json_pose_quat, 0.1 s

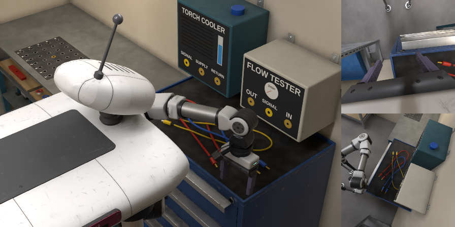R 566 -26 1034, -7 -1 -100, -11 99 0, 92. Base. Camera -299 -837 2143, 49 65 -58, 79 -62 -2
{"arm": {"position": [0.566, -0.026, 1.034], "rotation": [0.033, 0.056, -0.998, 0.004], "gripper": 0.092}, "base": [0.000, 0.000, 0.000]}

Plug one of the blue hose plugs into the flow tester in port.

{"arm": {"position": [0.584, -0.017, 1.039], "rotation": [0.085, 0.148, -0.985, 0.016], "gripper": 0.059}}
